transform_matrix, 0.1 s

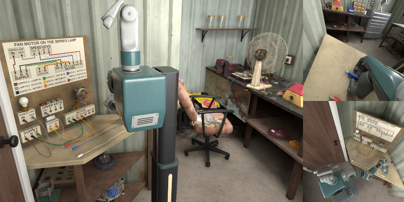R -98 -683 797, -28 -34 -90, -77 64 0, 13, tips 17 27 106, 17 67 108, 7 43 74, -10 40 66, -21 39 60. Base. Camera 248 788 1520, -31 -88 -35, -94 34 0
matrix: -0.572 -0.771 -0.279 -0.098 -0.691 0.637 -0.343 -0.683 0.442 -0.004 -0.897 0.797; gripper: 0.013; thumb: 0.017 0.027 0.106; index: 0.017 0.067 0.108; middle: 0.007 0.043 0.074; ring: -0.010 0.040 0.066; little: -0.021 0.039 0.060
base: 0.000 0.000 0.000

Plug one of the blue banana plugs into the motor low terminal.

matrix: -0.573 -0.772 -0.277 -0.097 -0.691 0.636 -0.344 -0.682 0.441 -0.005 -0.897 0.795; gripper: 0.012; thumb: 0.017 0.028 0.106; index: 0.018 0.065 0.108; little: -0.022 0.039 0.059
